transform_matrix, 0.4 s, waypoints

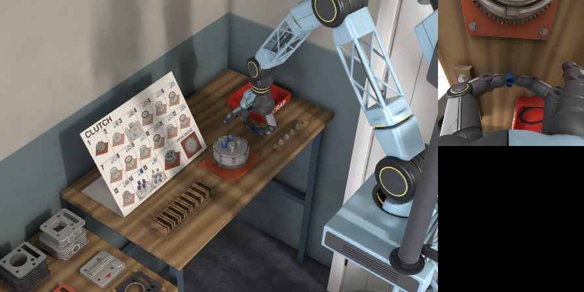R 662 -126 34, 4 0 -100, 100 4 4, 13, tips 0 -20 157, 30 107 170, 0 16 160, -30 106 170. Base. Camera -359 1367 1486, 48 -60 -65, -78 -63 1
matrix: -0.043 0.998 0.045 0.662 0.999 0.043 0.004 -0.126 0.002 0.045 -0.999 0.034; gripper: 0.013; thumb: 0.000 -0.020 0.157; index: 0.030 0.107 0.170; middle: 0.000 0.016 0.160; ring: -0.030 0.106 0.170
base: 0.000 0.000 0.000

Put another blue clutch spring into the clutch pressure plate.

matrix: -0.230 0.972 0.045 0.657 0.973 0.230 0.013 -0.097 0.002 0.046 -0.999 0.085; gripper: 0.000; thumb: 0.000 -0.017 0.156; index: 0.030 0.098 0.175; middle: 0.000 0.009 0.157; ring: -0.030 0.097 0.175
